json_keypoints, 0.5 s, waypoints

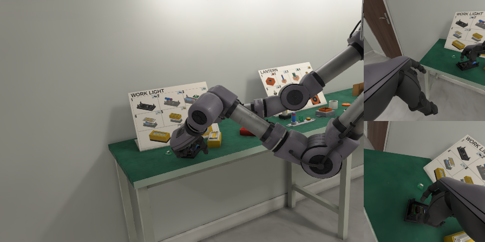R 732 -147 45, 4 -1 -100, 96 -28 4, 19, tips 15 23 124, 23 70 126, 5 44 74, -11 40 67, -27 38 60. L 607 134 143, -3 -51 -86, -100 -3 5, 58, tips 15 3 124, 25 -95 126, 5 -44 74, -11 -40 66, -27 -38 59. Base. Camera 261 954 493, 39 -88 -27, -92 -38 -10
{"right": {"points": [726.5, -146.2, 164.6, 713.0, -141.8, 43.9, 750.1, -152.9, 45.6], "thumb": [15.0, 22.9, 124.4], "index": [22.5, 69.7, 125.6], "middle": [5.0, 43.6, 74.3], "ring": [-11.3, 39.9, 66.5], "little": [-27.1, 37.7, 59.9]}, "left": {"points": [610.3, 195.9, 246.0, 568.1, 133.3, 144.9, 645.6, 135.5, 141.1], "thumb": [14.6, 3.1, 124.0], "index": [24.9, -95.5, 125.7], "middle": [5.0, -43.6, 73.9], "ring": [-11.3, -40.0, 65.7], "little": [-27.1, -37.7, 59.3]}, "base": [0.0, 0.0, 0.000]}

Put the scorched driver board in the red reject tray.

{"right": {"points": [726.0, -146.9, 149.9, 718.2, -143.2, 29.5, 744.5, -151.0, 30.7], "thumb": [15.1, 30.4, 124.4], "index": [22.1, 60.4, 125.7], "middle": [5.0, 43.6, 73.7], "ring": [-11.3, 40.2, 66.9], "little": [-27.1, 37.7, 60.2]}, "left": {"points": [610.3, 195.9, 246.1, 568.1, 133.3, 145.0, 645.8, 135.5, 141.1], "index": [24.7, -95.4, 125.7], "middle": [5.0, -43.6, 74.0], "ring": [-11.5, -40.2, 65.7], "little": [-27.3, -37.8, 59.5]}, "base": [0.0, -0.1, 0.000]}
